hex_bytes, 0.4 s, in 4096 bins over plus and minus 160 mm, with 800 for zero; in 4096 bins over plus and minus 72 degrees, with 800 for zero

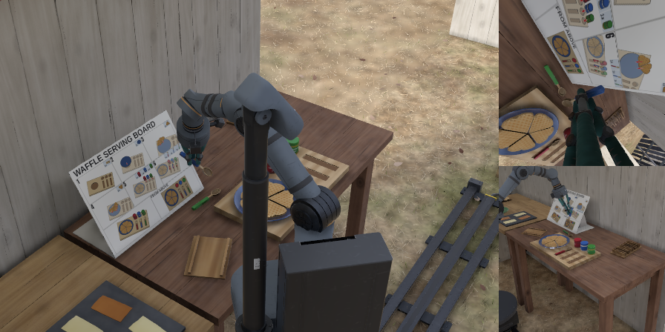R -174 1301 1739, -6 93 37, -93 -19 32, 16. Base. Camera 1468, 0 61 79, 100 0 0

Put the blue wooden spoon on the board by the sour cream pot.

2E76C086878F876C86E56800800800
